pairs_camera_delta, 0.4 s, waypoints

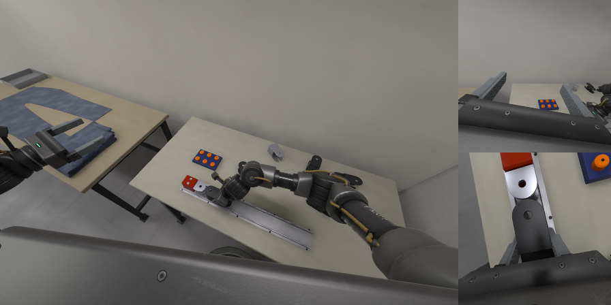R -54 209 735, -40 40 82, 43 -71 55, 52. L -434 -67 472, 56 -60 58, 82 51 -26, 110. Base. Camera 745, 0 -62 -79

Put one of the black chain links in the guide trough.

R: position x=-9 y=-1 z=+5 rotation rx=+0.0 ry=+0.0 rz=+0.1 grip=-13 | L: position x=+0 y=+0 z=+0 | base forward=+0 left=+0 turn_left=+0.0
